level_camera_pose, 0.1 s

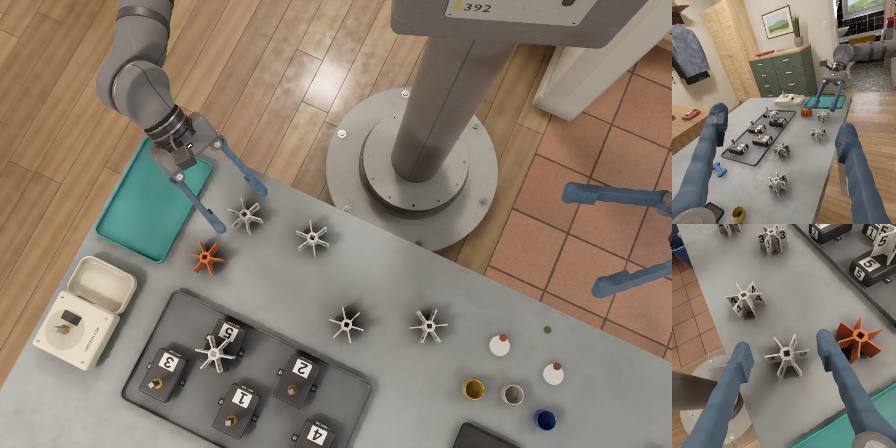R -159 955 214, 50 68 -54, -73 0 -68, 75. L 313 714 120, -99 9 -7, -3 41 91, 124. Camera 1023, 0 98 19, 100 0 0
R460739304550568446427500432075 L578679280401509493497541591124

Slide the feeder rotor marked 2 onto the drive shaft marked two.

R461742303550568447427500432075
